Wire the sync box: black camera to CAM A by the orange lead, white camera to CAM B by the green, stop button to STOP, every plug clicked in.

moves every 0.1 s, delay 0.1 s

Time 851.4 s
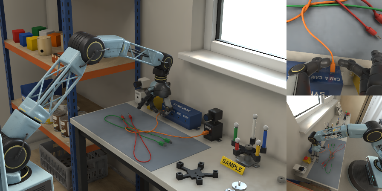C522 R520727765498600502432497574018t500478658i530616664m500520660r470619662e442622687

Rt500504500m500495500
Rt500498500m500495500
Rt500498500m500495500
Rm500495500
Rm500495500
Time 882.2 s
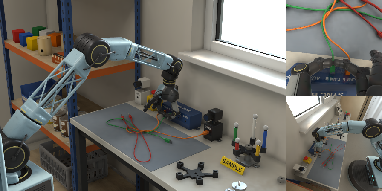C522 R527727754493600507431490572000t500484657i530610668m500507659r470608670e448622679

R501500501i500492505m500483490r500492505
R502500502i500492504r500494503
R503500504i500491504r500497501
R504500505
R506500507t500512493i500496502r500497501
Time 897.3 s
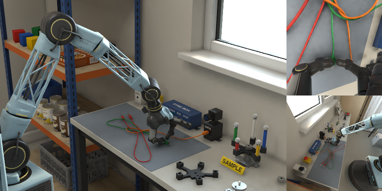C522 R525732702527594520575467557004t500486656i530625657m500514661r470625657e421595660

Rt500497503
Rt500497504
Rt500501502m500496500
Rt500503502m500495500
R500503500500499500500m500495500
R498502499500498500500t500502502m500496500
R496501498501497500500t500502502
R495501496501496500500t500498501i500499500m500497499r500499500
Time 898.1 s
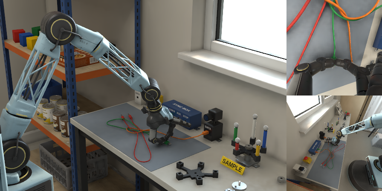C522 R525732702527594521574466558000t500489657i530625657m500509661r470625657e421595659

R495501495500496500500t500499500i500496503m500495497r500496503
R495501497500497500500t500500499i500493506r500493506
hold
R499500499t500501500i500494505r500494505
Ri500493505r500493505
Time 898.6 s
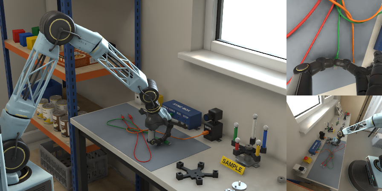C522 R523732701526594522571466561000t500488657i530618662m500508660r470618662e420594656

hold
Ri500495503r500495503
hold
R501500501500499500500t500499500i500502499m500499499r500502499
R503501502499497501500t500496500i500509493m500504499r500510493
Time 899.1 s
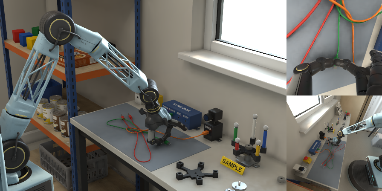C522 R523732700526594522571466561000t500488657i530611667m500508660r470611667e420594656

R505502503497496503500t500494501i500512491m500507500r500512491
R506503505495495506500i500510492m500507500r500510492
R507503507493495508500
R508504507491496509500m500504501
R507505507490496509500t500499500
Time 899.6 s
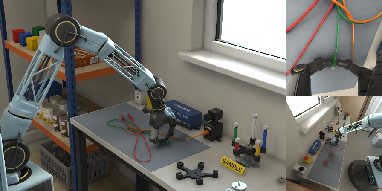C522 R525733702516597517569477569008t500482658i530624658m500513658r470625657e424597660

R506507506490495509500m500504503
R505509504492495507500
R503509503494496505500m500504504
R501507501497498503500t500503499m500499500
Rt500504499i500495504m500494497r500497503
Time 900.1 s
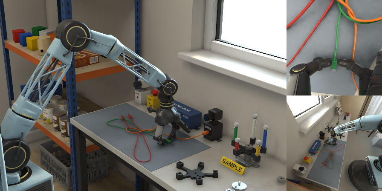C522 R527735704504600504565495576013t500481658i530624657m500518661r470625657e432605669

R500502500t500504498i500493506m500493496r500492507
Ri500492506r500491508
Ri500492506r500491507
Rt500505498i500492506m500492496r500493505
Ri500492505m500491496r500496503
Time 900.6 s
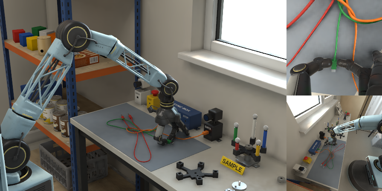C522 R527736704503600504565495576011t500482657i530615665m500516660r470615665e432605669

Rt500506498i500492505r500496503
Rm500490495
Rt500507497i500493504m500489494r500498501
hold
Rt500508497i500494504m500487494r500497502
R499501499m500487493r500494504
R499500499
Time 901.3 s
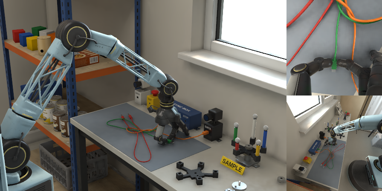C522 R527736704504600505565494576009t500483657i530610668m500516660r470613667e432605669

R499497499t500509496i500492505m500485492r500494504
R499493499
R500488500t500509495i500492505m500483491r500494503
R500484500t500510495i500493504r500496502
R500481500t500510494i500494503m500482490r500495503
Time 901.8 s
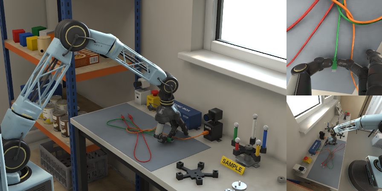C522 R527732704503600504565495576009t500484657i530602673m500516660r470605671e431604669

R500482500r500494503
R501487500
R500494500i500497501r500496502
Rr500496502
hold
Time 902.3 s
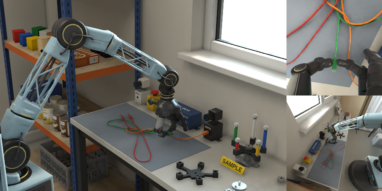C522 R527726704503600504565495576009t500484657i530596676m500516660r470598675e429602667

hold
R499496502
R496491506
R492484515
R487481523500499499500
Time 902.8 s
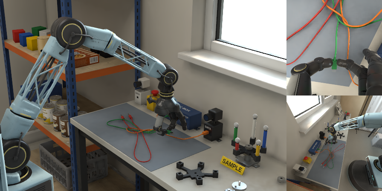C522 R526724706503600504565495576009t500484657i530595676m500516660r470596676e428602667

R480479533501497497500
R475481540503495495500
R472486545506492491500
R471491546509488487500
R471494545511485483500
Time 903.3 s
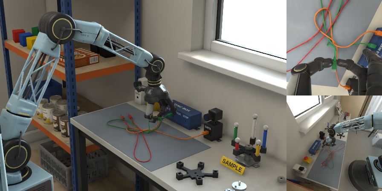C522 R515715724512599510558485580009t500484657i530595676m500516660r470595676e418597668

R471496545511483482500
R471498546510482482500
R472500547509481482500
R472501548508480484500
R473503548505479486500
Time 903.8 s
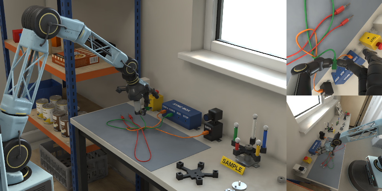C522 R502714748534588532523459588009t500484657i530595676m500516660r470595676e405590663

R474504549502479488500
R474505550499478490500
R475506551495478493500e505509522
R477507550491478496500
R478508550488479500500
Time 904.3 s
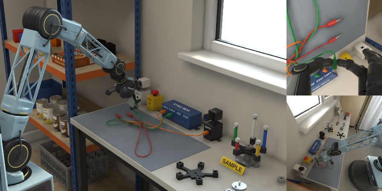C522 R489716773534584543482460590009t500484657i530595676m500516660r470595676e405592668

R482509547485480503500
R484510545483481506500
R487511542481482507500
R491512536481484508500
R493512533482485509500
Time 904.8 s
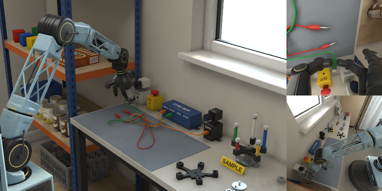C522 R480721795515595526454484587009t500484657i530595676m500516660r470595676e414604686

R496512527483488509500
R498511523486490508500
R499509516490493506500
R500507510494496504500
R500503504497498502500
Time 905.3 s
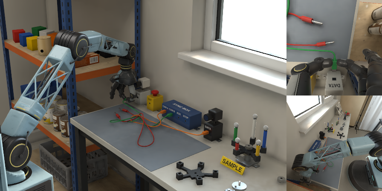C522 R478726806499600503439497579009t500484657i530595676m500516660r470595676e424624706

hold
hold
R503501502
R506502505
R510504509500500501500
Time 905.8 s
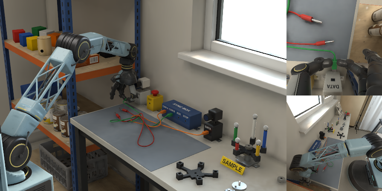C522 R479727807498600501438498579009t500484657i530595676m500516660r470595676e426628708

R511503512
R512504511
R510502509t500511494m500483491r500499500
R508501506
R506500505
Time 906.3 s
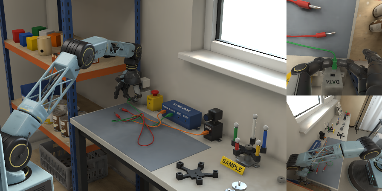C522 R484729812497600501438497579009t500484657i530595676m500516660r470595676e429635713

hold
hold
hold
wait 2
R500499499
R501498499
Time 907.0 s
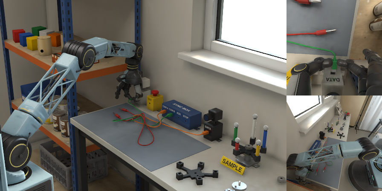C522 R485729813497600501438497579009t500484657i530595676m500516660r470594676e430637714

R503497499
R503497500
R504499501
R504500502
R504500503
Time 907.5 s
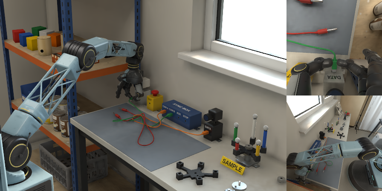C522 R486728813497600501438497579009t500484657i530595676m500516660r470594676e431637714

R504499504
R504500504
R504501503
hold
hold
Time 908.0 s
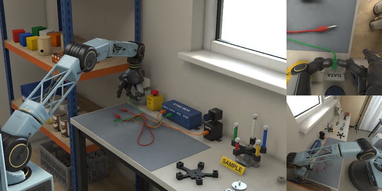C522 R487728814497600501438497579009t500484657i530595676m500516660r470594676e432640715

hold
R501500501499500500500t500507496m500489495
Rt500501499m500498499
R500500500t500499500m500500501
R498499498500499500500m500501500
R495499496501498500500t500499500
